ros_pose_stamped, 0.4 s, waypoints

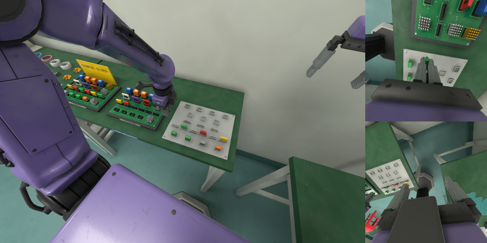R 570 -188 320, 0 0 -100, 0 -100 0, 94. L 410 264 90, 0 0 -100, 99 12 0, 8. Camera 114 32 541, 51 27 -82, 46 -89 0
right_pose: {position: {x: 0.5697, y: -0.1883, z: 0.3205}, orientation: {x: -1.000, y: 0.000, z: 0.000, w: 0.001}}
right_gripper: {position: 0.0940}
left_pose: {position: {x: 0.4100, y: 0.2638, z: 0.0898}, orientation: {x: 0.663, y: 0.748, z: -0.002, w: 0.001}}
left_gripper: {position: 0.0079}

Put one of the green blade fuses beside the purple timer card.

right_pose: {position: {x: 0.5705, y: -0.1868, z: 0.3204}, orientation: {x: -1.000, y: 0.000, z: 0.000, w: 0.000}}
left_pose: {position: {x: 0.4085, y: 0.4248, z: 0.0908}, orientation: {x: 0.664, y: 0.748, z: 0.001, w: -0.001}}
left_gripper: {position: 0.0000}
